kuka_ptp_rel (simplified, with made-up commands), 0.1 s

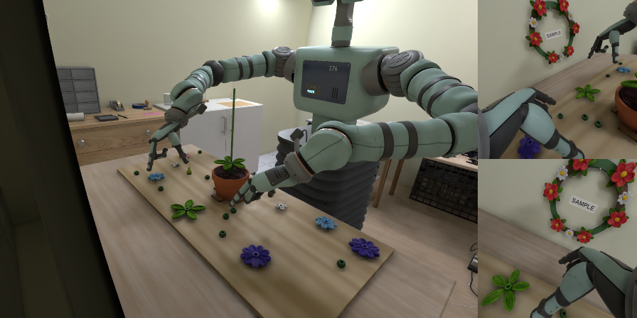R joints 80 36 -74 69 -132 50 -122, 660 -38 934, 1 41 -91, 100 -3 0, 61, tips 13 -11 103, 13 89 104, 5 37 63. L joints 54 64 -56 94 89 -41 51, 564 193 914, -7 -50 -86, -99 15 0, 61, tips 13 10 103, 13 -89 104, 5 -37 62. Torso joints 260. Camera 901 558 1207, -58 -72 -37, -79 61 5

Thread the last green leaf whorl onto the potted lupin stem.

R: PTP_REL {A1 -1.13, A2 -2.74, A3 0.19, A4 -2.24, A5 -1.43, A6 -1.91, A7 1.98}
R: GRIP(60.9)
L: PTP_REL {A1 -0.83, A2 -0.49, A3 1.45, A4 -4.56, A5 5.78, A6 -0.80, A7 -7.58}
